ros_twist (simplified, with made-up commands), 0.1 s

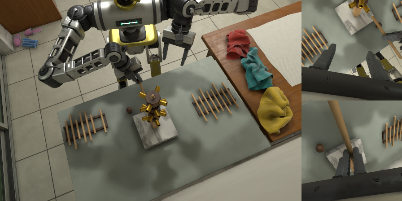R 334 8 209, 9 37 -93, -16 92 35, 9. L 338 163 341, 32 -18 -93, -50 -86 0, 66. Base. Camera 810 37 1005, -42 2 -91, 12 99 -4

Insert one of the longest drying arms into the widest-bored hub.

right_twist: {linear: {x: 0.061, y: 0.017, z: -0.010}, angular: {x: 0.00, y: 0.00, z: 0.00}}
right_gripper: {position: 0.000}
left_twist: {linear: {x: 0.000, y: 0.000, z: 0.000}, angular: {x: 0.00, y: 0.00, z: 0.00}}
left_gripper: {position: 0.066}
cmd_vel: {linear: {x: 0.000, y: 0.000}, angular: {z: 0.00}}
